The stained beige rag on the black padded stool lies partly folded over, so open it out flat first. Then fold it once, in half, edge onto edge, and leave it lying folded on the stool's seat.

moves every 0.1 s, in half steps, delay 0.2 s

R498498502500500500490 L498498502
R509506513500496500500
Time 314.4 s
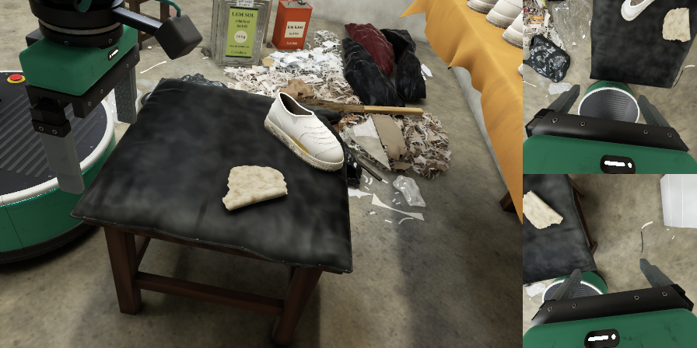C542 R468569329500600499481499402110e382528296 L477548453500600499481499402110e475508546

R528518530500490500485
R545532547500486500500
R556540561500482500485
R560544564500478500500
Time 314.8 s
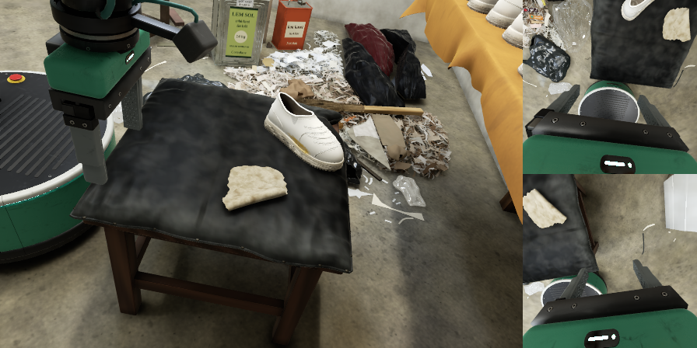C542 R472572333500600500485500401085e385529297 L477548453500600500481500402110e475508546

R560544566500478500486
R560544564500480498500e572516535
R560544566500480498485e575514541
R562544566500478498500
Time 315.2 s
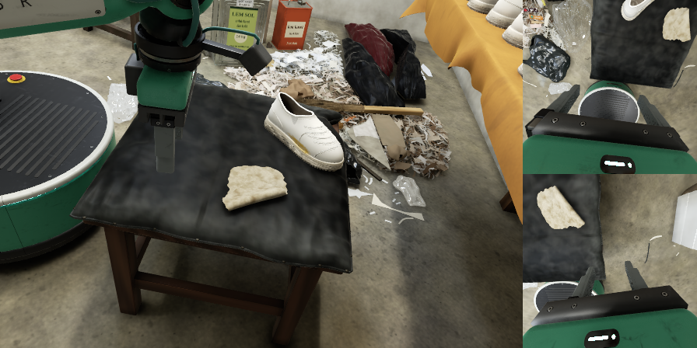C542 R485582346500600500500500400056e400533303 L477548453500600500481500402110e475508546

R562544566500478500486
R562546564500480500500
R560544564500480498492
R556550562500478498500
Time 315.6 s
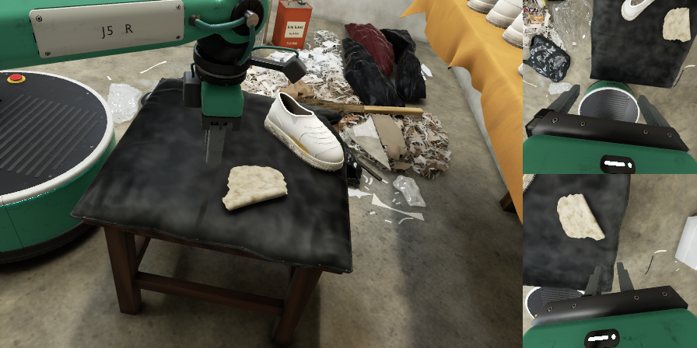C542 R498592360499600500516500401027e416536312 L477548453500600500481500402110e475508546

R554558557500478498500
R547566547500480498500e548528555
R537570540500482498500e539528550
R524554527500486498500
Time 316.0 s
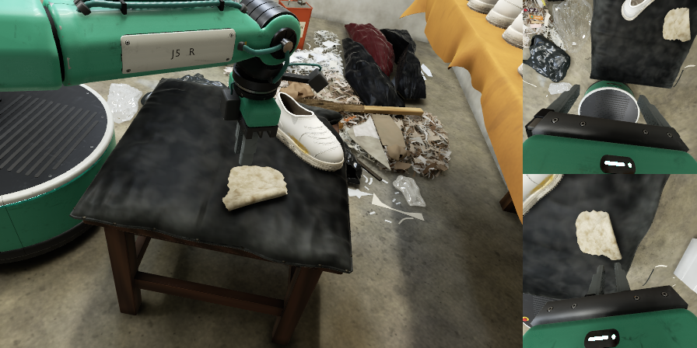C542 R510604372500600500531500405019e429542324 L477548453500600500481500402110e475508546

R511528515
R504506504
R500500502
hold
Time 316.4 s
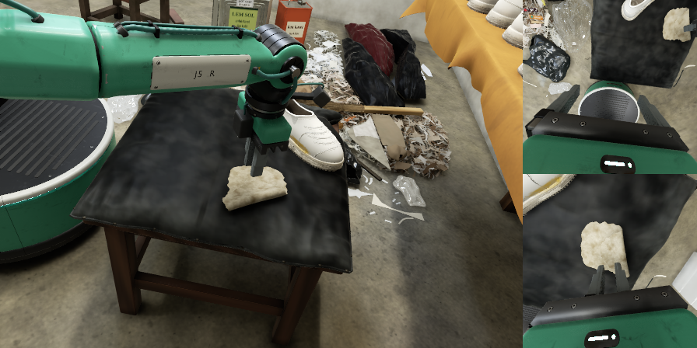C542 R515613377500600500539500408019e434547332 L477548453500600500481500402110e475508546

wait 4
R498496500
hold
R498496500
hold
hold
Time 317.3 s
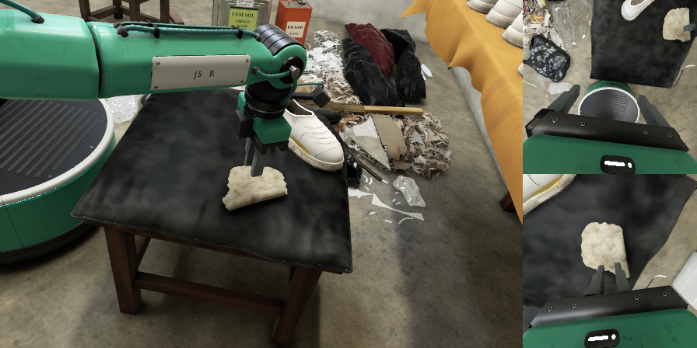C542 R515613377500600500538500408019e434547332 L477548453500600500481499402110e475508546

R500504500
R502528498
R504552498
R502554498
R502542498
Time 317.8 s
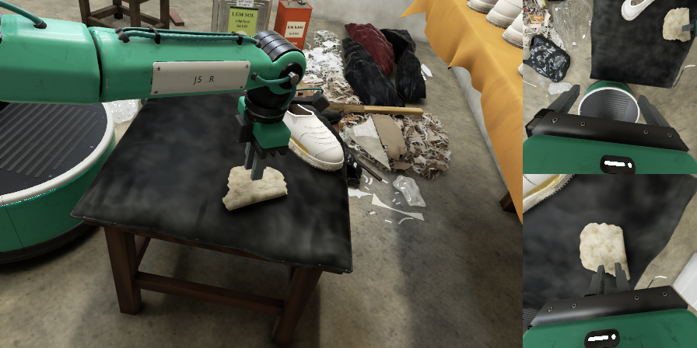C542 R515617377500600500538500408019e434548332 L477548453500600500481499402110e475508546

R500526500
R498518502
R498510500
R498506500
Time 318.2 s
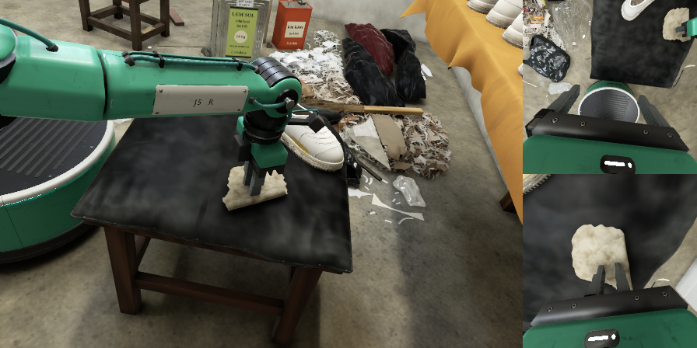C542 R516626376500600500538500408019e435553334 L477548453500600500481499402110e475508546

R498506500
hold
L500500500
hold
hold
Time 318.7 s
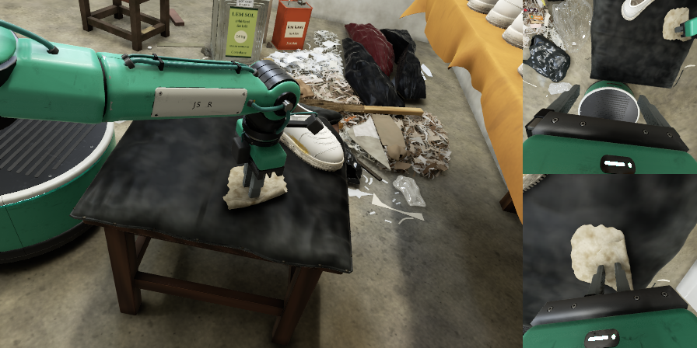C542 R516627376500600500538500408019e435554334 L477548453500600499481499402110e475508546

hold
R491504509
R479504523500498502500
R468502534
R463502541
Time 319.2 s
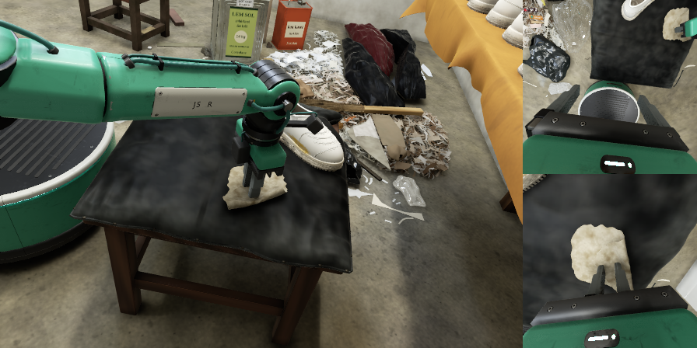C542 R515627377501600500538499408019e435554334 L477549453500600500481499402110e475508546

R468502534
R479502521502500502494
hold
R496504500500500500494
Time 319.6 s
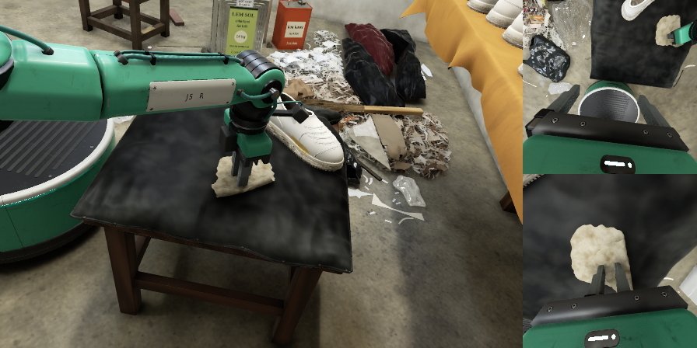C542 R510626384500600499539499408019e434554333 L477548453500600500481499402110e475508546

R498504498500500500500
R498502498500500500495
hold
R500504496
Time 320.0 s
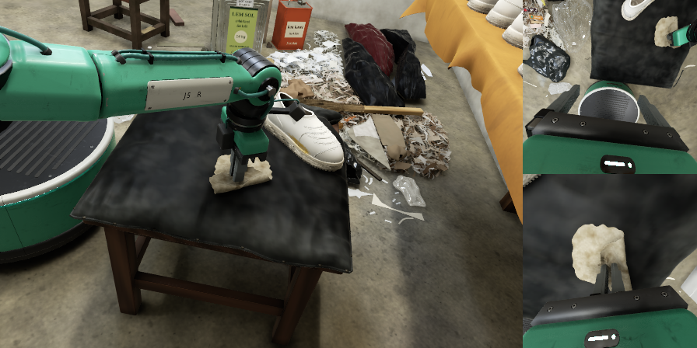C542 R509627385500600500539500408007e433555333 L477548453500600499481499402110e475508546

hold
hold
hold
R501482490
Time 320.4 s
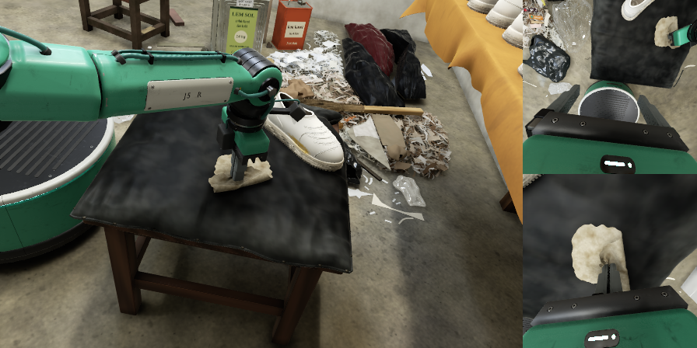C542 R509626384500600500539500408002e433555333 L477548453500600499481499402110e475508546

R507462480
R514454463
R519460451
R522482440500502500500
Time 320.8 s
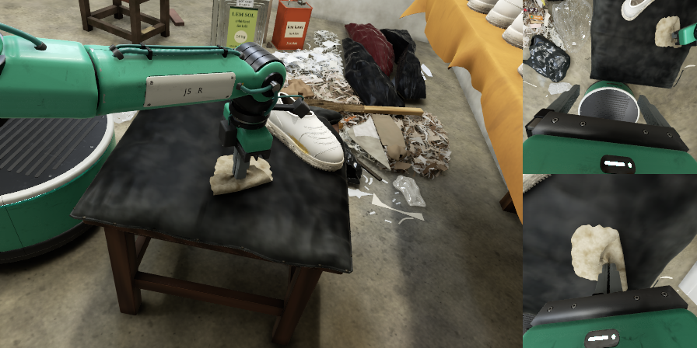C542 R510622382500600500539500408001e433553332 L477549453500600500481499402110e475508546

R522506440
R519524451
R514530465
R507522482
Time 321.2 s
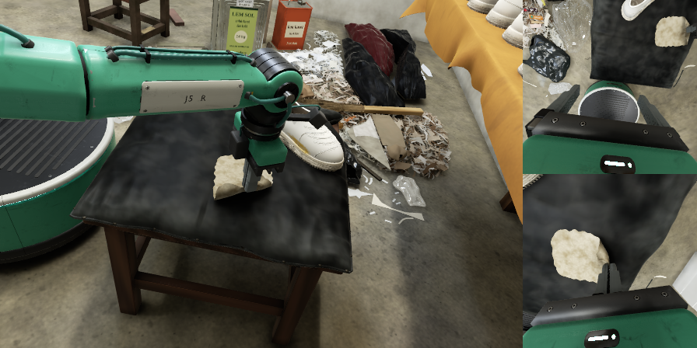C542 R515620370499600500538501408001e432551330 L477548453500600500481499402110e475508546

R501510492
R500502500
hold
hold
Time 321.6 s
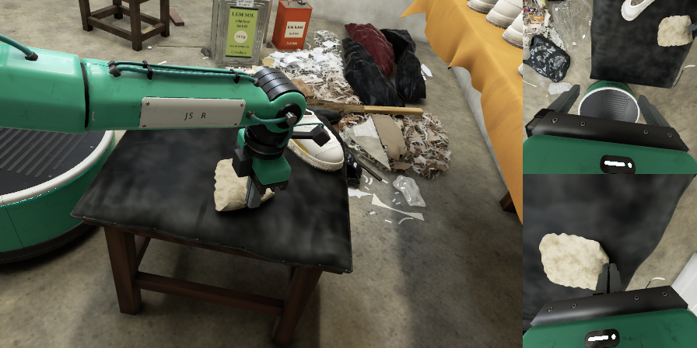C542 R516624366500600500538500408001e432553330 L477548453500600500481499402110e475508546

hold
R498496500500500500532
hold
hold
hold
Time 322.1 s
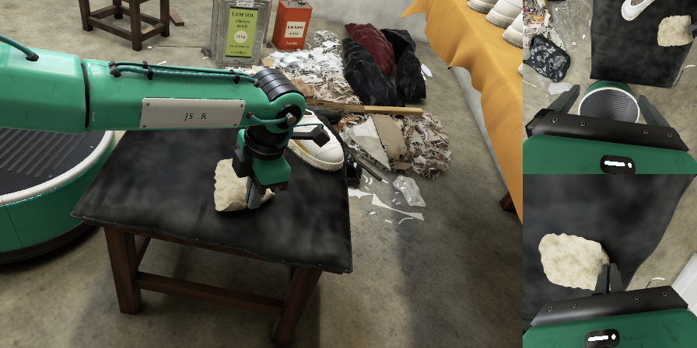C542 R516624366500600500538500408013e432553331 L477548453500600500481499402110e475508546

R502498496
R505498488e504494504
R509498477
R512500467
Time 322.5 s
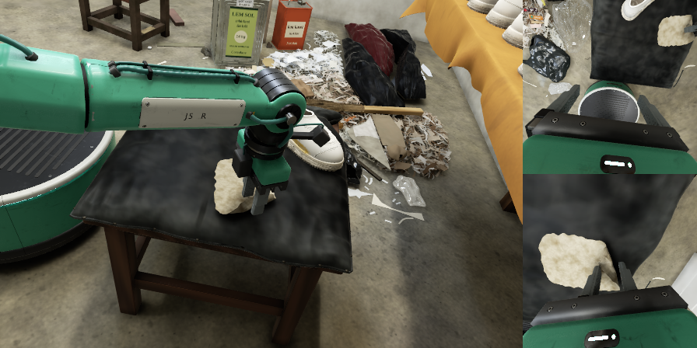C542 R516624366500600500538500408033e432553331 L477548453500600500481499402110e475508546

R514504463
R512506467
R508506475
R505504486
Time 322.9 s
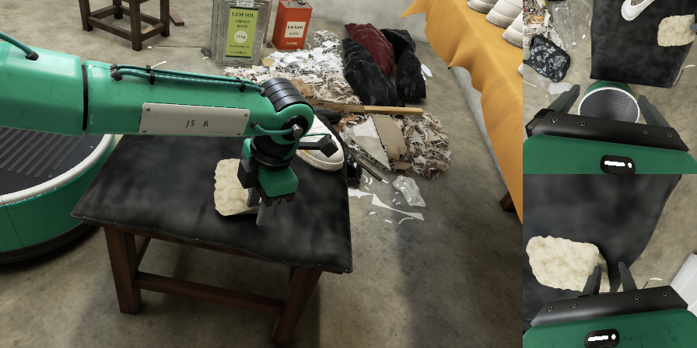C542 R519625359499600500538501408033e432552331 L477548453500600500481499402110e475508546

R504502494
hold
R496488502500504500500
R492470507500510500500
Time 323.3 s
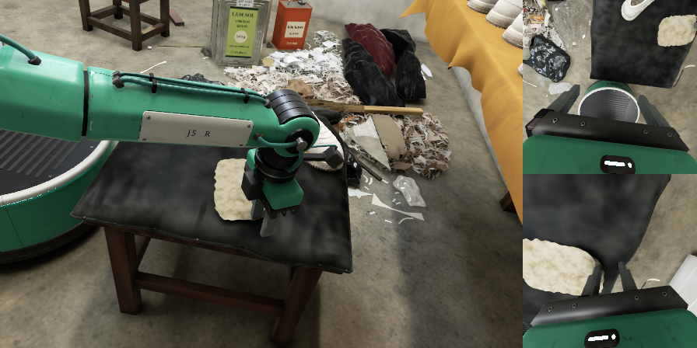C542 R520626356499600500538501408033e433553331 L477548453500600500481499402110e475508546

R489460511500516500494
R483466515498524500500
R479476517498530500496
R477478520500530500500
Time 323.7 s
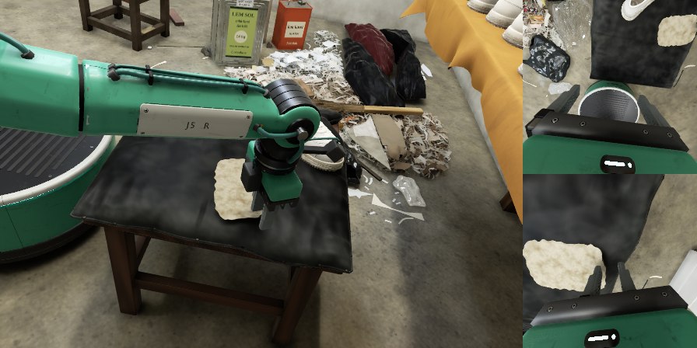C542 R519622357499600500532501405027e432551330 L477548453500600500481499402110e475508546

R477478520500530500496e491490489
R477478518500532500500e495488490
R481482515500526500500
R487488511500518500500
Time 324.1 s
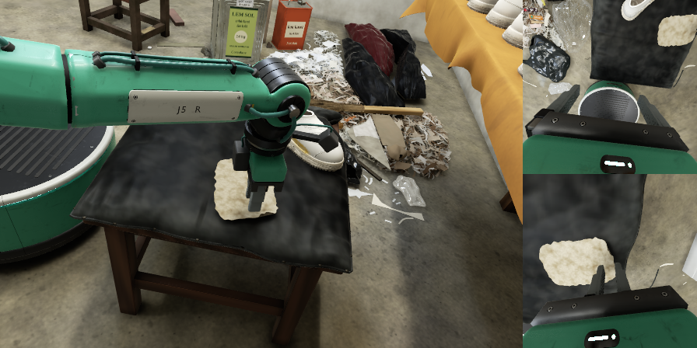C542 R515617361500600500511500401019e429549327 L477548453500600500481499402110e475508546

R492492507
hold
hold
hold
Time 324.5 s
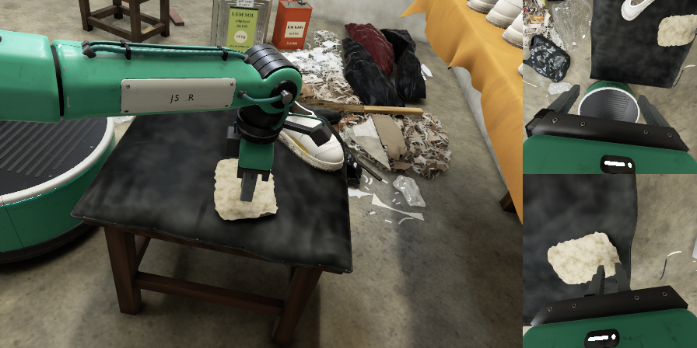C542 R512615363500600500497500400019e428548325 L477548453500600500481499402110e475508546

R506528496502492500500
R510554493502484500500
R508558493500486500500
R504538498500494500500
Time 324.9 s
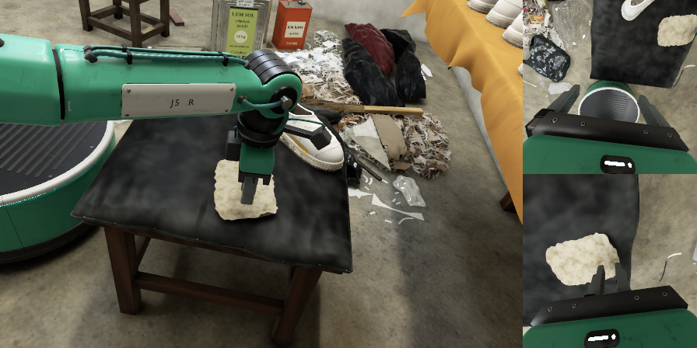C542 R513618362500600501501501400019e428549325 L477548453500600500481499402110e475508546

R498522502
R498514500
R498508500
R498502500500500500490
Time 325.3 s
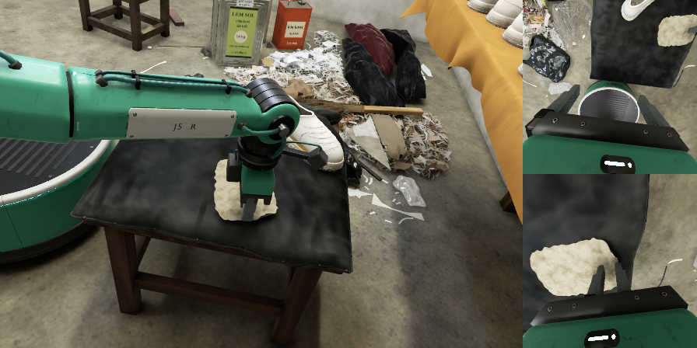C542 R514626362499600501505501400019e429554328 L477548453500600500481499402110e475508546

R498502502500500500490
R498502504500500500495
R498502504500500500495
R498502504
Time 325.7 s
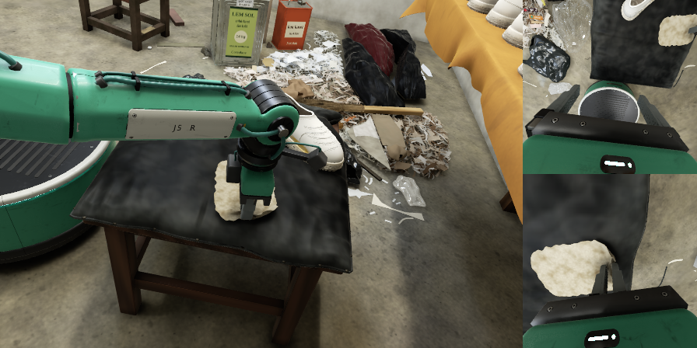C542 R514627362499600500505501400009e429554328 L477548453500600500481499402110e475508546

R498502504
R498502506
hold
hold
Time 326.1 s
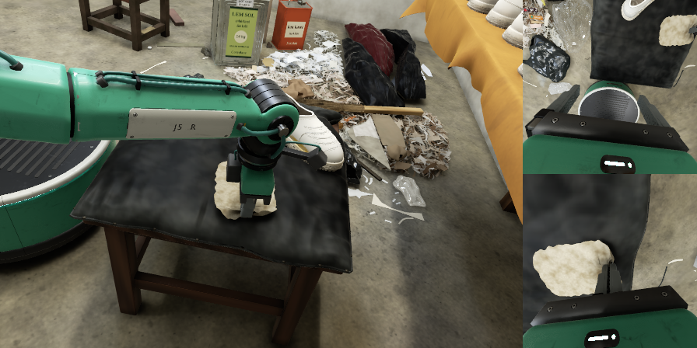C542 R514627362500600500505500400002e429554328 L477548453500600500481499402110e475508546

hold
R497482510
R497460518
R498444528e510474501
R499444540
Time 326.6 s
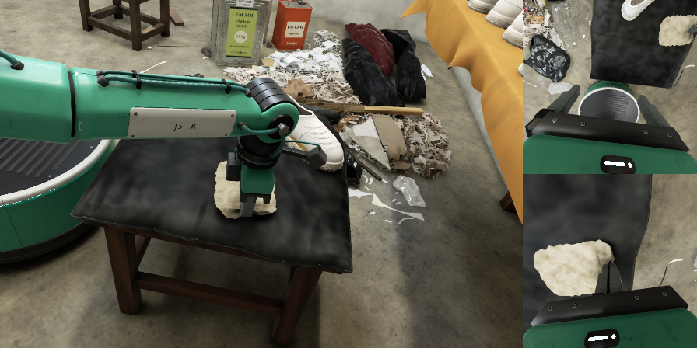C542 R514626363499600500505501400002e429554328 L477549453500600500481500402110e475508546

R497456554
R496472566
R497492570500502500500
R496508566
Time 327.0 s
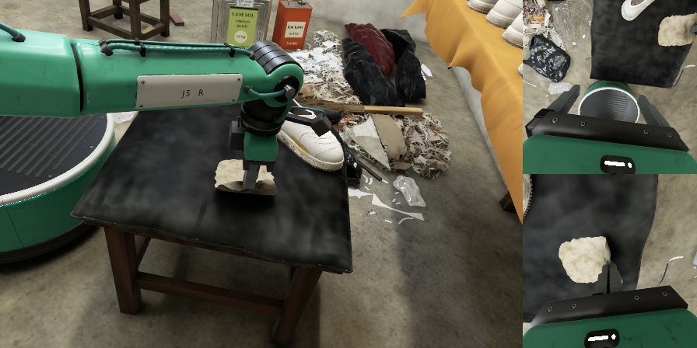C542 R513615371500600500505500400002e431549329 L477548453500600500481499402110e475508546

R496524558
R497532548
R498534534
R498534524e509514519
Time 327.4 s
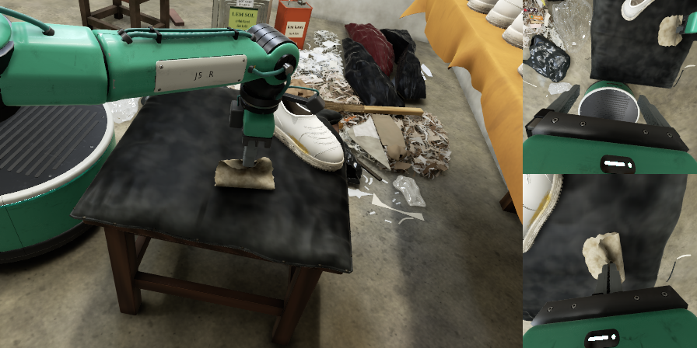C542 R513617385499600500504500400002e435551335 L477548453500600500481499402110e475508546

R497524514
R498510506
hold
R500500500
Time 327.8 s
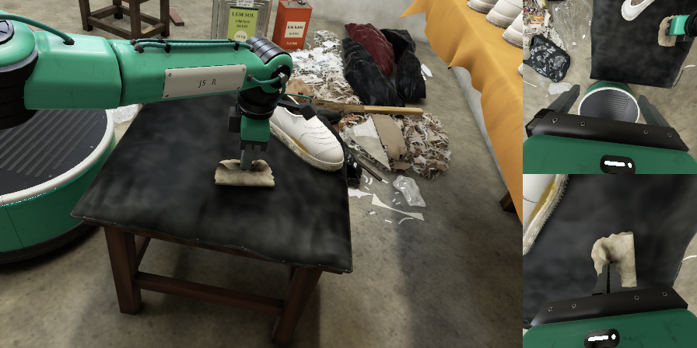C542 R513624391499600500504500400002e437554338 L477548453500600500481499402110e475508546

hold
hold
hold
R498498498500502500500
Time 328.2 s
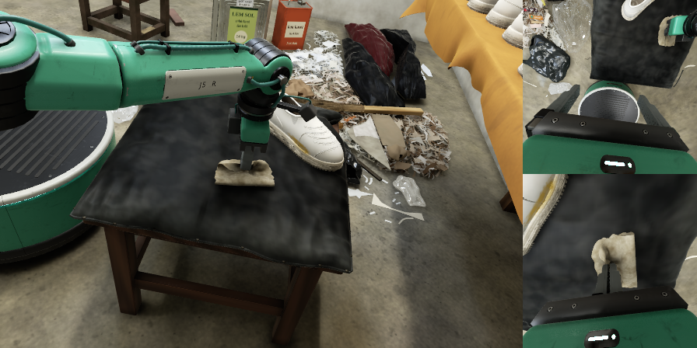C542 R513624391500600500504500400002e437555339 L477548453500600500481499402110e475508546

R498498494500504500532
hold
hold
hold
R500498502
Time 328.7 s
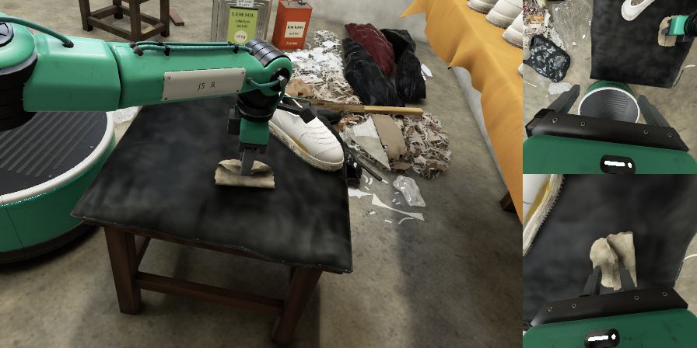C542 R513624390499600501502501400034e437555338 L477548453500600500481499402110e475508546

R499498510
R499496520
R498498532
R498500538
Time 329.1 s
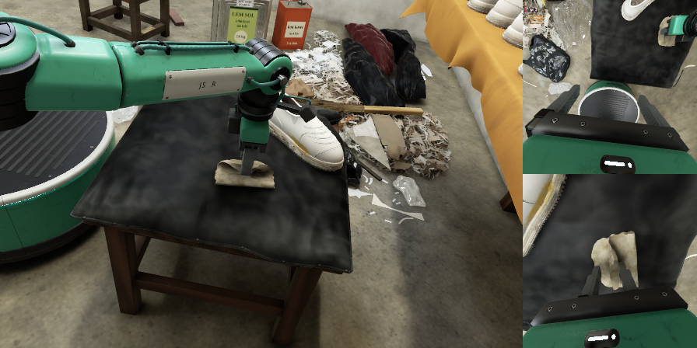C542 R513624391499600501502501400034e437555339 L477548453500600500481499402110e475508546

R496504538
R498506532
R498506524
R499504512
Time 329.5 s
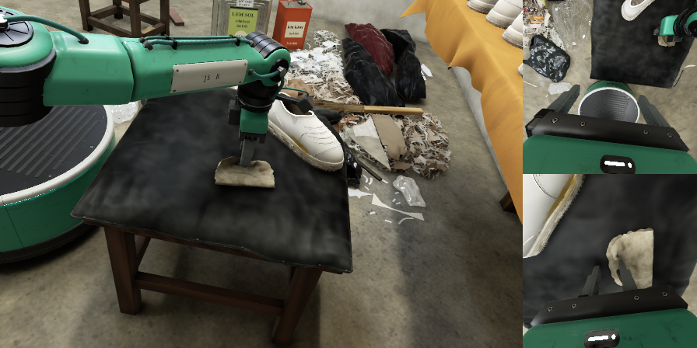C542 R513625399499600500502500400034e439556342 L477548453500600500481499402110e475508546

R498502506
R498494502500500500507
R498472498
R500446496500500500526e501474490
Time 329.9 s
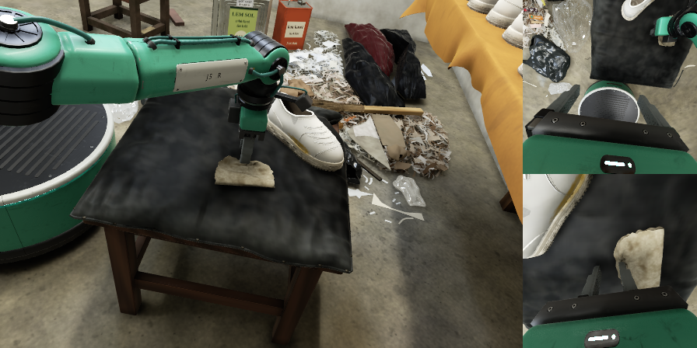C542 R513626401499600500502500400034e440557345 L477548453500600500481499402110e475508546

R499424492e505460488
R501412488500500500531
R501408486
R499410488500500500522
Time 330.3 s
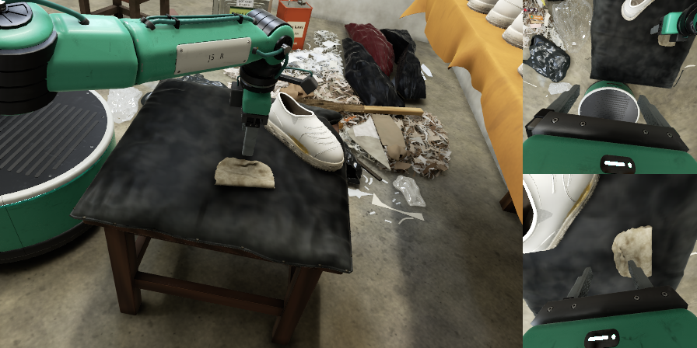C542 R513614400499600500502500400077e441552342 L477548453500600499481499402110e475508546

R499422490
R499436492
R500464496
hold
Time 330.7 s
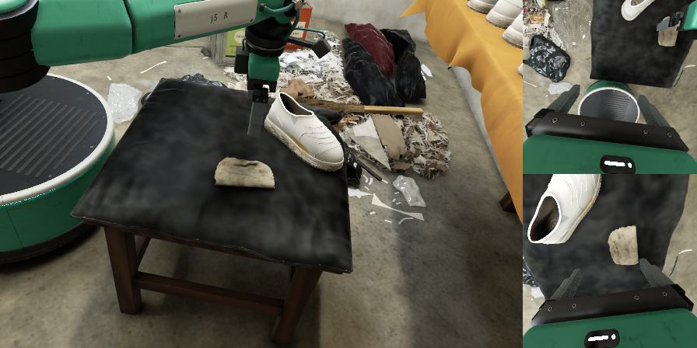C542 R513597398500600500502500400110e441544339 L477548453500600499481499402110e475508546

hold
hold
R498498500
hold
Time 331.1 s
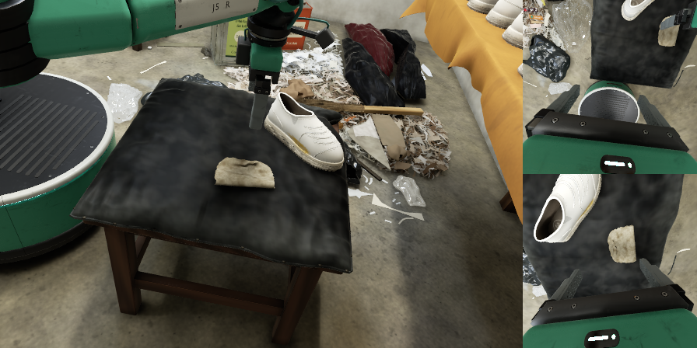C542 R513594397500600500502500400110e441542339 L477548453500600500481499402110e475508546

hold
hold
hold
hold
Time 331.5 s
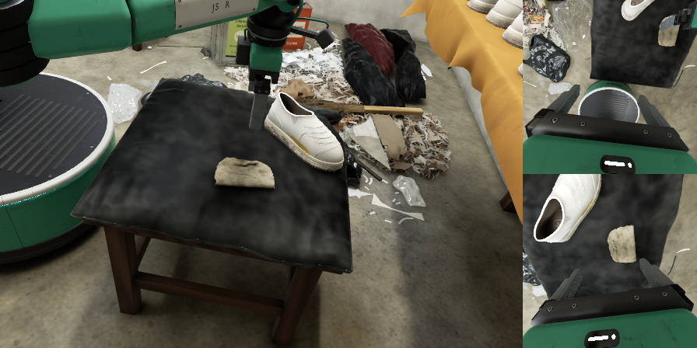C542 R513594397500600500502500400110e441542339 L477548453500600500481499402110e475508546

hold
hold
hold
hold
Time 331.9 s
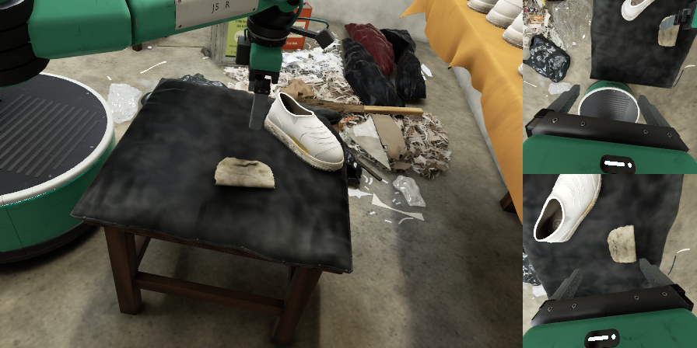C542 R513594397500600500502500400110e441542339 L477548453500600500481499402110e475508546

done
